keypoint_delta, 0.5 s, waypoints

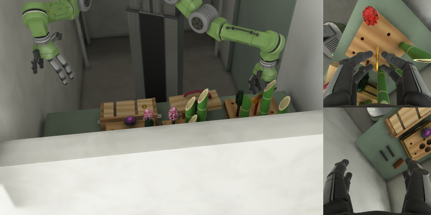R -443 883 1093, 0 100 0, 88 0 -48, 126, tips 18 -74 147, 18 74 147, -18 74 147, -18 -74 147. L 390 1061 1157, -1 100 0, 65 1 -76, 18, tips 18 17 147, 18 -17 146, -18 -17 146, -18 17 146. Base. Camera 1188, -2 70 71, 100 3 0

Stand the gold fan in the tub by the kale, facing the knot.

R500500500 L500526500489499513513500486t500493498i500508498m500508498r500492498 B500500500
